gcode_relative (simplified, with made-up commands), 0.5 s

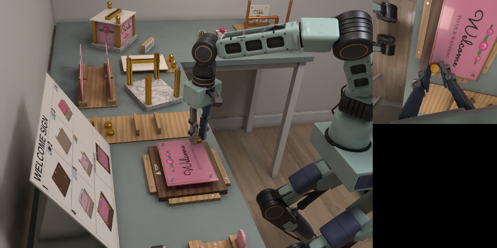R 545 -16 69, 0 -1 -100, 87 49 0, 24. Base. Camera 823 893 761, -21 -80 -57, -97 21 6

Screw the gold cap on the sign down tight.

G91 G1 X-0.1 Y0.9 Z-0.1 A-0.1 B-0.7 C-64.2 S12.7
